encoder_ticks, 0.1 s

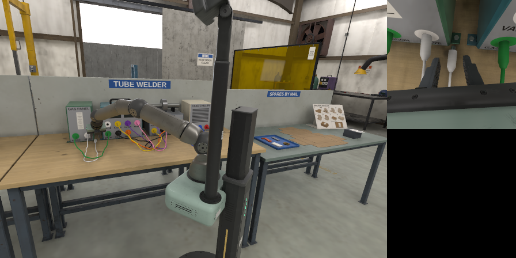R joints -12 65 -19 48 -7 34 40, 871 -12 50, 57 -29 -77, -44 -90 0, 38. Torso joints 519. Base. Camera -348 832 530, 46 -84 -28, -87 -49 5
1913,2788,1826,2599,1964,2439,2503,38,519,0,0,2048

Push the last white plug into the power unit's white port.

1916,2795,1827,2589,1965,2441,2502,38,519,0,0,2048
